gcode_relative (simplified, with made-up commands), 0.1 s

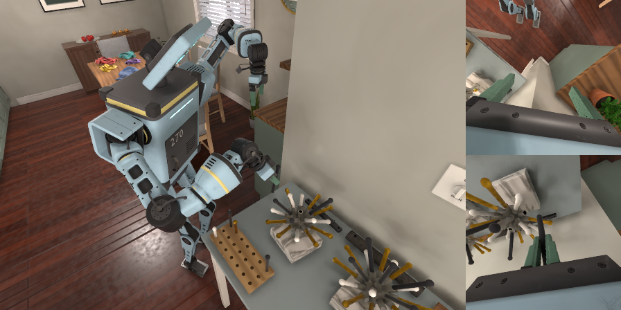R 539 -86 1083, 44 33 -84, -70 71 -9, 11. L 340 291 1216, 0 0 -100, 0 100 0, 110. Base. Camera 678 -714 1742, -34 69 -64, 92 39 -6

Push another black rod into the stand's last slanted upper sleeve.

T1 G91 G1 X16.8 Y12.6 Z7.0 A-2.9 B-0.1 C-0.7 S0.0
